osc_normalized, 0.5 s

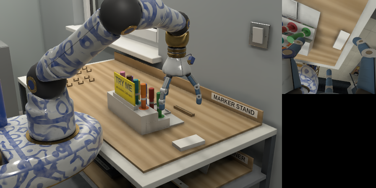R 449 -115 154, -2 -1 -100, -24 -97 2, 136, tips 0 -77 147, 66 38 147, -65 38 147. Base. Camera -271 -960 612, 53 77 -37, 82 -57 -2

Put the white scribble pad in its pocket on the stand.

[0.050, -0.182, -0.519, 0.022, -0.011, 0.208, -0.91, 0.000, 0.000, 0.000, 0.000, 0.000, 0.000, 0.000, 0.000, 0.000, 0.000, 0.000, 0.000]
